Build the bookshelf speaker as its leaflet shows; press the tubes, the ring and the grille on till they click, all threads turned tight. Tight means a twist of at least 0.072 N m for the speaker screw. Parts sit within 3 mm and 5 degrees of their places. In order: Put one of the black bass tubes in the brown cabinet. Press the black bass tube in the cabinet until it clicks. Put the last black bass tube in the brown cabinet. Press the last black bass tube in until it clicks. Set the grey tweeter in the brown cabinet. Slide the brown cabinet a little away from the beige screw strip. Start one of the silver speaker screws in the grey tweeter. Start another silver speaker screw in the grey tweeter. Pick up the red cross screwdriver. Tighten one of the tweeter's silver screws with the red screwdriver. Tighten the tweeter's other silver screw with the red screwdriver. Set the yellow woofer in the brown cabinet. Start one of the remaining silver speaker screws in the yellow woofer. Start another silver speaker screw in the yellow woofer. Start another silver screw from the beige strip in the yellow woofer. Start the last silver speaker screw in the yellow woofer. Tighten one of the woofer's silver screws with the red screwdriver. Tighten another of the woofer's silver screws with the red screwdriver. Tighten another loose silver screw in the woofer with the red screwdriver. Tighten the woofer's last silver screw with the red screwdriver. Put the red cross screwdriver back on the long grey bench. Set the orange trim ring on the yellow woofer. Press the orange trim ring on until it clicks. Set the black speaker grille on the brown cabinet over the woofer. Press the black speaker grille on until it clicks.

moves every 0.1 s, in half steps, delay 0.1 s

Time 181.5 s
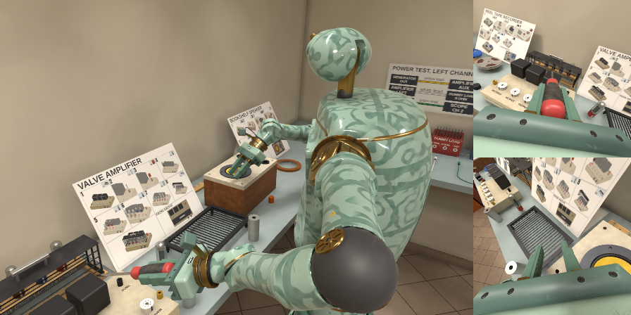C523 R495639528435567463451501587034e592616584 L451627389408531525526500596029e532567326

hold
hold
R488500524495516487500
R473502552488534472495
R461504575483550461500
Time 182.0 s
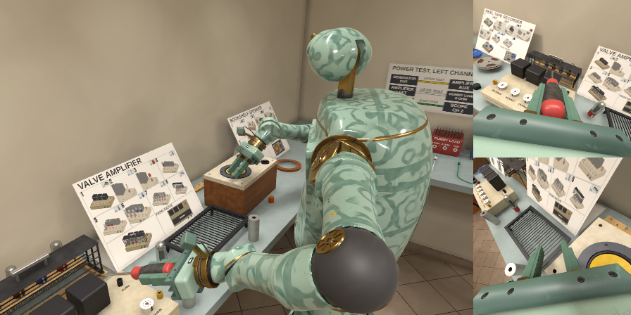C523 R493639532437570467459506591034e590616584 L451627389408531525526500596029e532567326

R452504591484562454492
R449502599485570452500
R449502599488574455495
R451504600492578460500e417460510
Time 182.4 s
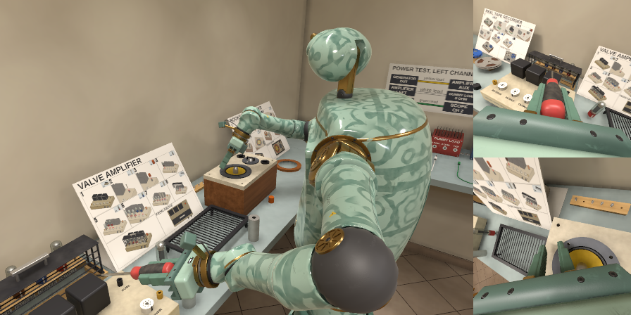C523 R483640551452586484510524597017e576615585 L451627389408531525526500596029e532567326

R452506598496580465500e422442513
R451516600500582468500e425438508 L502500501502500501500
R453528597504580473500e425442498
R456542594508578479500e423454487
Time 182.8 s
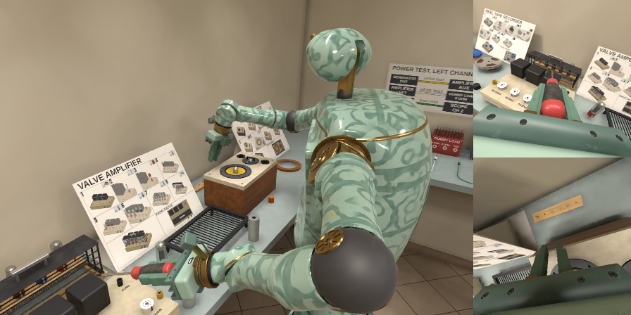C523 R472643573473596504568517571017e559604587 L451627389408530525526500596029e532567326

R457550587510572483500e424466475
R462560574512562486500e427478468
R471566558511550491500e435488464
R483562534508530496500e458500470
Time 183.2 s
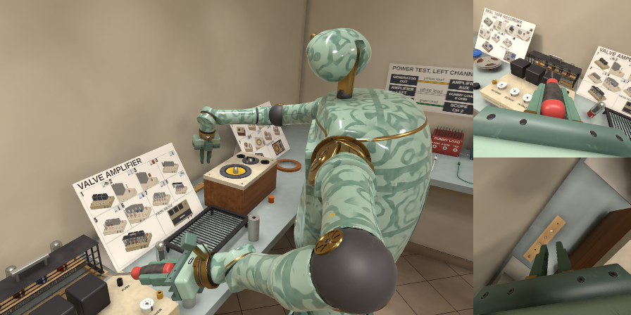C523 R463655590492598520596502529017e542596582 L451627389408530525526500596029e532567326

R492550514506512499500e480508481 L501498498
R499532504e493508493
hold
hold
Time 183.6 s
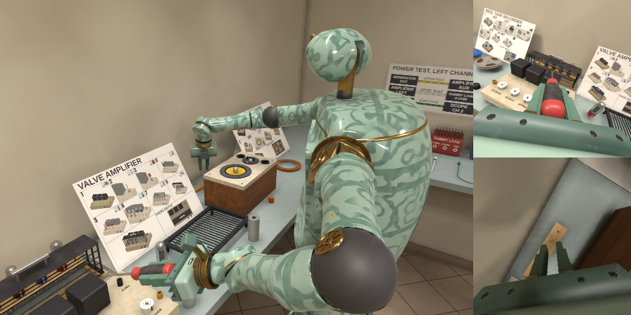C523 R462663594495597524598500520017e536597578 L451627389408530525526500596029e532567326

R501500498
R500502500
R495514504
R491526506
R495534504
